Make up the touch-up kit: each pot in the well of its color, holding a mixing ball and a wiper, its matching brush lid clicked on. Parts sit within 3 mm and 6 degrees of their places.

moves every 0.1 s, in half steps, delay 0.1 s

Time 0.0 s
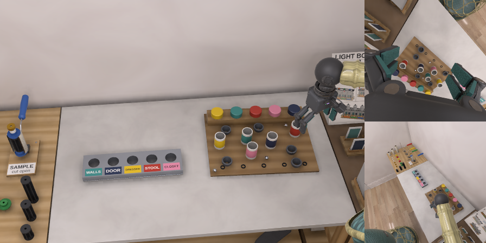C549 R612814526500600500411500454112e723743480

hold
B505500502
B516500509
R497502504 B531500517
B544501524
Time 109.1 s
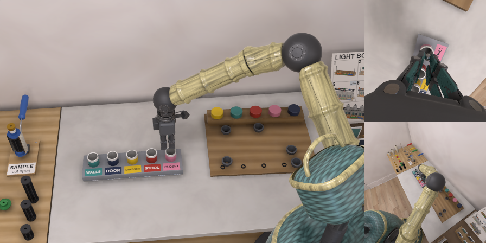C549 R486861542500600500509500400015e588740528

hold
hold
hold
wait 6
R500510500
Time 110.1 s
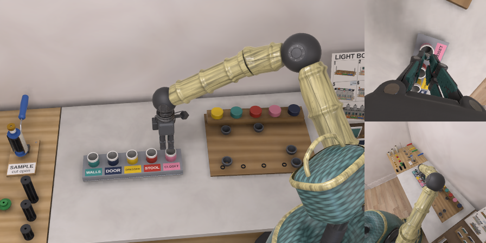C549 R486861542500600500508500400015e588740528

R500520500
R498528500
R498530498
R498524498
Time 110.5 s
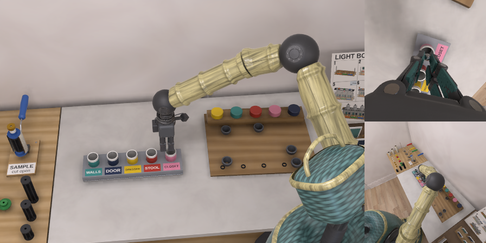C549 R485866542500600500508500400015e586743528

R500516500
R500508500
R500502500500500500519
hold
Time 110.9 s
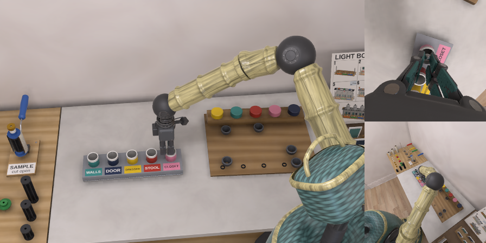C549 R485869542500600500508500400015e585743529

hold
hold
hold
hold
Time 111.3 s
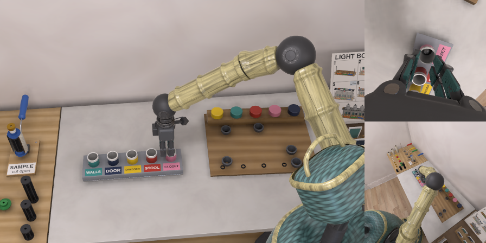C549 R485869542500600500508500400034e585743529

hold
hold
R506492499500500500524
R519486497
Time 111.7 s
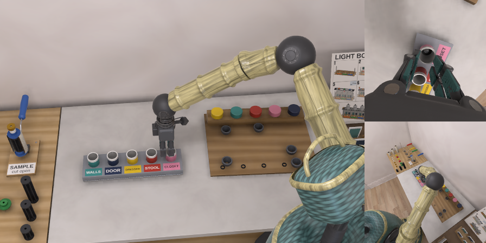C549 R485869542500600500508500400035e585743528

R545484496e542480505
R572488495e562474507
R590492496e574468505
R601494494e581468502
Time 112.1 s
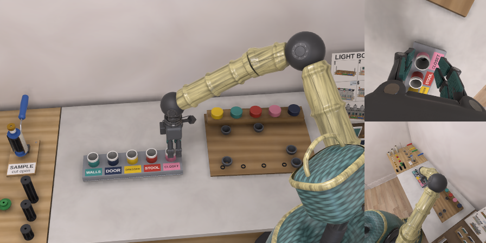C549 R497866541500600500508500400058e598737529

R601496494e581470500
R605500494e582474498
R603502494e582478498
R601506494e580482498
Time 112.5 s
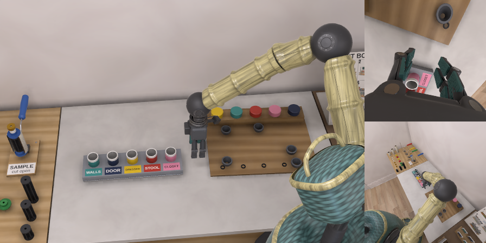C549 R520865540499600500508500400058e616731529

R596512495e571488498
R584518495e559492498
R566526495
R543530496
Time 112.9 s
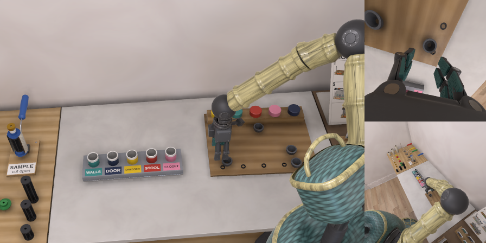C549 R540869539499600500508500400058e629729529

R523524498
R508518499
hold
R500502500
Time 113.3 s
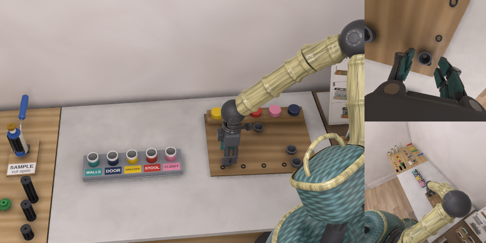C549 R544874539500600500508500400058e629730530

hold
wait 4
R498508500
R498516500
R496526499
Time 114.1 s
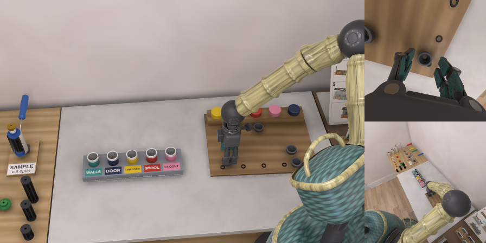C549 R544875539500600500508500400058e627731530

R496530499
R498522500e490512510
R500514500
hold
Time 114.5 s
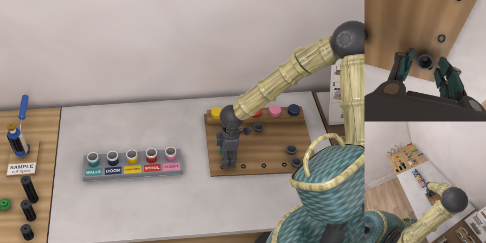C549 R544880539500600500508500400058e624733532

hold
hold
R500500500500500500478
hold
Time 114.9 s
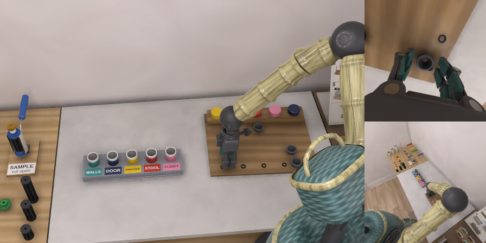C549 R544881539500600500508500400058e624733532

hold
hold
hold
hold
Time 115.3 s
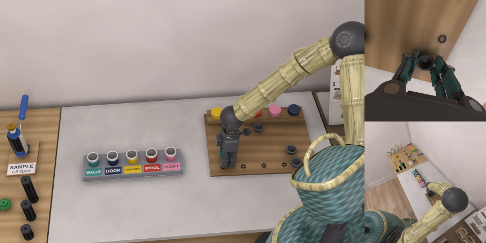C549 R544881539500600500508500400040e624733532

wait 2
R500488500
R498472500
R488446498
R472430497
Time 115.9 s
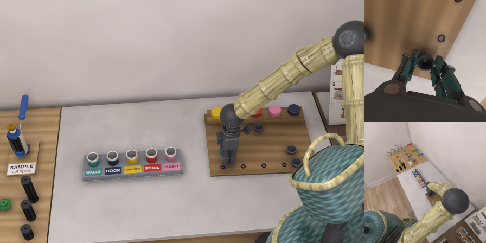C549 R543875539500600500508500400040e627731530

R443430498e494486487
R417444497
R400464501
R394478499
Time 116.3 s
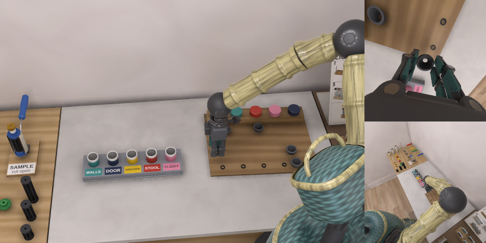C549 R526862539501600500508500400040e620729528

R393488497e418518502
R391496497e416524501
R392500499e415526499
R391500499e414528495
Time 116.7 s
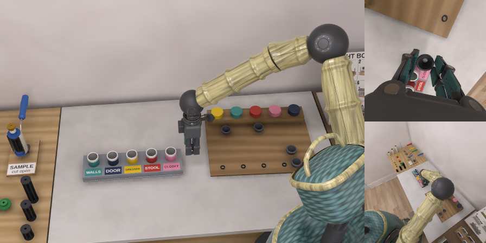C549 R503861538501600500508499400040e601734527

R391500497e416530493
R393502497e416534491
R391500499e417536489
R391500499e415540485
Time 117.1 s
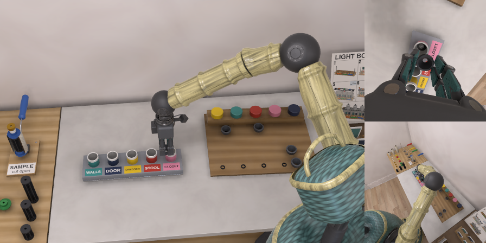C549 R479861537501600499508499400040e582741525

R391500497e418544483
R392500499e418546481
R391500499e417550477
R391500499e415556473
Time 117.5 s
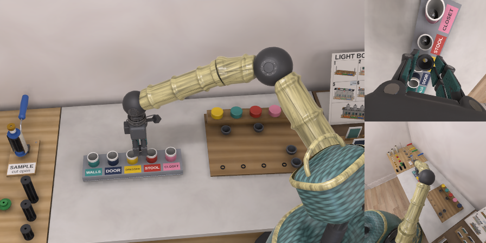C549 R455861537501600499508499400040e563752521

R391502499e416560469
R392500499e417566467
R397500498e418570461
R405502499e421570455
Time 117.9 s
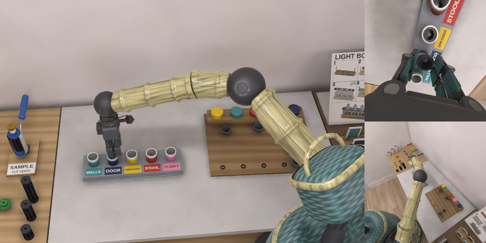C549 R432861536501600499508499400040e544767514

R419500500e434566460
R437500501e449558467
R459500503e466544476
R475500502
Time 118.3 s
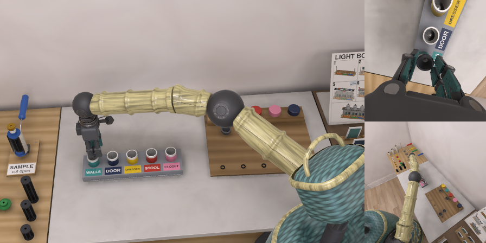C549 R418861536501600499508499400040e532780506

hold
R498500500502500500500
hold
hold
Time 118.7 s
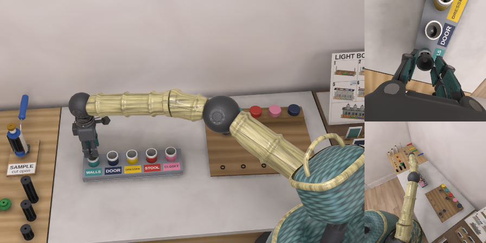C549 R416861536500600500508500400040e531781505

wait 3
R500504500
R500514500
R500520500
R500522500
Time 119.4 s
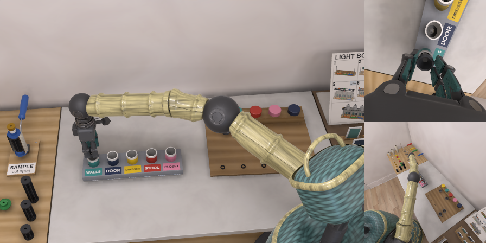C549 R416863536500600500508500400040e531783505

R500520500
R500520500
R500518500
R500514500
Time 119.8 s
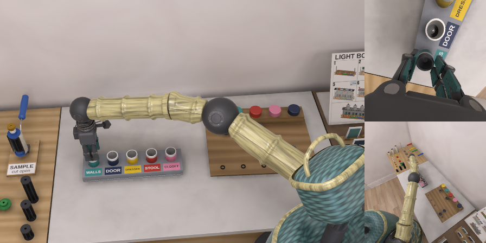C549 R416867536500600500508500400040e530785505

R500508498
R500504498
R500502500
hold
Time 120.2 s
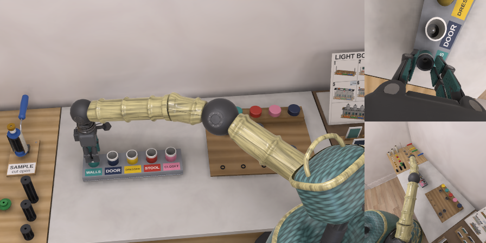C549 R416869536500600500508500400040e530785505

hold
R500500500500500500518
hold
R500498500
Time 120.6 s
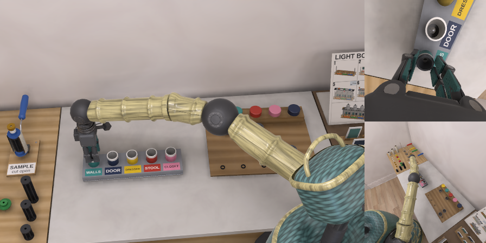C549 R416869536500600500508500400050e530785505

R502492500
R504484501500498500500
R514478502500494500500
R544478514500486500500
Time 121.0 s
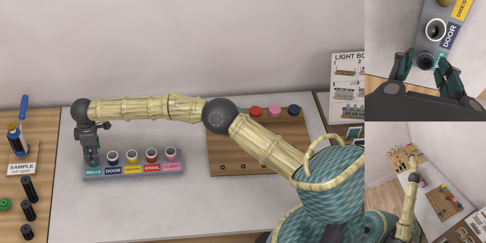C549 R417867536500600500509500400058e531783506

R575482525500476500500
R596486531500468500500
R604492533500464500500e594438565
R608496533498462500500e598450566
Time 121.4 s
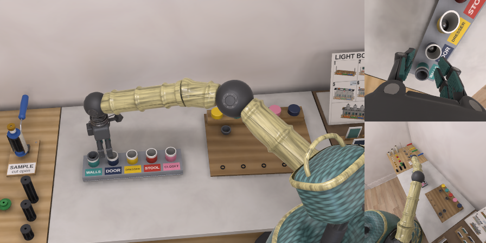C549 R433864542500600501528501404058e549768518

R608498533498462500500e595458560
R607498535498464500500e594464553
R606498533498464498500e593472549
R604498533500464498500e593478547
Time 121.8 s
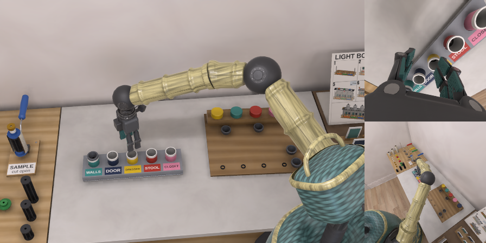C549 R457863549499600500554501416058e570759530

R605500535500462498500
R605500535498462498500
R607500535498464498500
R606500533500464500500e601494536
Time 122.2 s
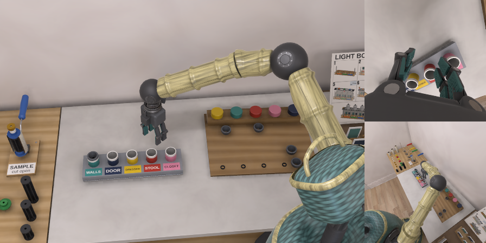C549 R480863557500600500575500434058e591755539

R606498533500464500500e604500535
R605500535498464498500e603504528
R604500535498464498500e601506524
R602500534500464498500e602506520
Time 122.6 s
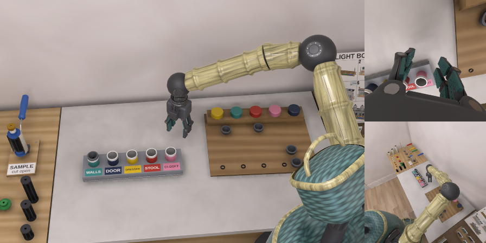C549 R503863565500600500591500458058e614755546

R604500533500464500500e603508516
R606504533500462500500e603514512
R605508535500464498500e602520510
R598514532500466498500
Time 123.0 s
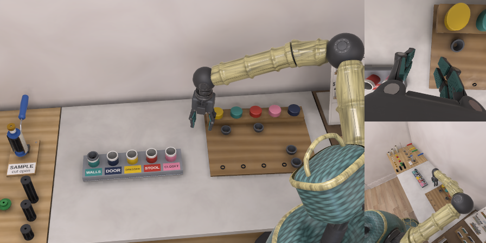C549 R526864572499600500599501485058e637758549

R588522528500468498500
R569532522500476498500
R546536516500484500500
R523532506
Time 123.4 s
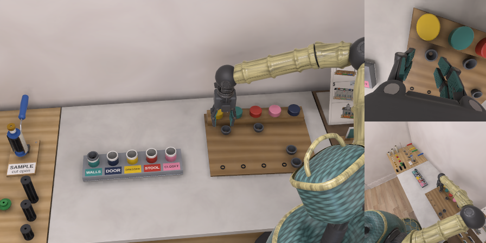C549 R544870578500600500600500506058e651763550

R508522501500496498500e505516507
R500510500e499510504
hold
hold
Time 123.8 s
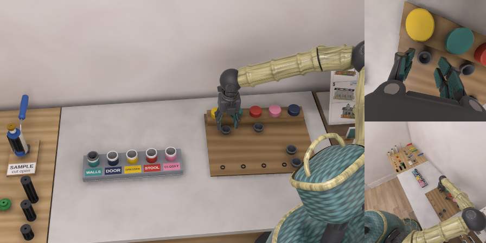C549 R546874579500600500600500509058e652765551

hold
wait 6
R498498498
hold
hold
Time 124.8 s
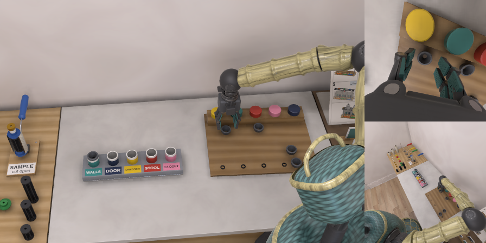C549 R546874579500600500600500509058e651765551

hold
R498508500
R498516500
R498526500
R498530500
